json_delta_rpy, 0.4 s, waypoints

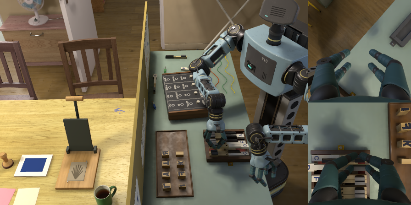R 468 155 89, 20 37 -91, 87 -48 0, 2, tips 19 -12 128, 19 7 126, -19 21 131, -19 -22 131. L 421 428 131, -10 39 -92, 98 20 -2, 42, tips 19 29 130, 19 -29 131, -19 -29 131, -19 29 131. Base. Camera 1141 909 1264, -32 -67 -67, -88 47 -4

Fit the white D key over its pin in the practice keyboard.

{"right": {"position": {"x": 0.6, "y": 0.2, "z": -7.8}, "rotation": {"roll": 0.0, "pitch": 1.1, "yaw": 0.0}, "thumb": {"thumb_x": 0.0, "thumb_y": 0.2, "thumb_z": -0.1}, "index": {"index_x": 0.0, "index_y": -1.1, "index_z": -0.4}, "middle": {"middle_x": 0.0, "middle_y": -14.4, "middle_z": -4.5}, "ring": {"ring_x": 0.0, "ring_y": 14.0, "ring_z": -4.7}}, "left": {"position": {"x": 0.0, "y": -0.2, "z": 0.1}, "thumb": {"thumb_x": 0.0, "thumb_y": 0.2, "thumb_z": 0.0}, "index": {"index_x": 0.0, "index_y": -0.3, "index_z": 0.0}, "middle": {"middle_x": 0.0, "middle_y": -0.3, "middle_z": 0.0}, "ring": {"ring_x": 0.0, "ring_y": -0.5, "ring_z": 0.0}}, "base": {"forward": 0.1, "left": 0.1, "turn_left": 0.0}}
